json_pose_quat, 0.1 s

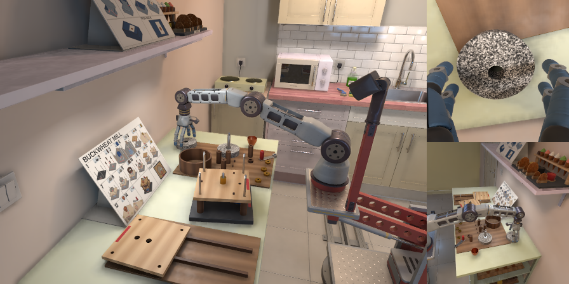R 1076 -112 46, 0 0 -100, 21 98 0, 126, tips 19 -71 147, 18 71 147, -18 71 147, -18 -71 147. Base. Camera 554 1312 746, 22 -88 -43, -97 -25 1
{"arm": {"position": [1.076, -0.112, 0.046], "rotation": [0.001, 0.104, 0.995, 0.000], "gripper": 0.126, "thumb": [0.019, -0.071, 0.147], "index": [0.018, 0.071, 0.147], "middle": [-0.018, 0.071, 0.147], "ring": [-0.018, -0.071, 0.147]}, "base": [0.000, 0.000, 0.000]}

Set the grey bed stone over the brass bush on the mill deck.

{"arm": {"position": [1.074, -0.114, 0.036], "index": [0.018, 0.070, 0.147], "middle": [-0.018, 0.070, 0.147], "ring": [-0.018, -0.070, 0.147]}}
